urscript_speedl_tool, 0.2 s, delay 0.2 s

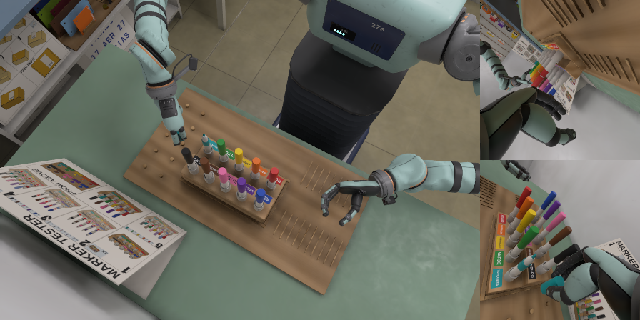R -155 749 341, -1 100 -1, 20 0 -98, 13, tips 12 24 104, 18 49 105, 3 51 105. L 201 774 143, -54 -2 -84, 84 -7 -54, 26, tips 13 -20 105, 18 -59 105, 4 -59 106. Base. Camera 922, -2 94 34, 100 2 0

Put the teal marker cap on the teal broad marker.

speedl(in_tool([0.077, 0.047, -0.048, 0.01, 0.00, -0.11]), a=5) # right
rq_move(255) # right
set_thumb([0.000, 0.000, 0.000]) # right
set_index([0.000, 0.000, 0.000]) # right
set_middle([0.000, 0.000, 0.000]) # right
speedl(in_tool([0.000, 0.002, 0.000, 0.00, 0.00, 0.00]), a=5) # left
rq_move(171) # left
set_thumb([0.000, 0.000, 0.000]) # left
set_index([0.000, 0.000, 0.000]) # left
set_middle([0.000, 0.000, 0.000]) # left
set_base([0.000, 0.000, 0.00])
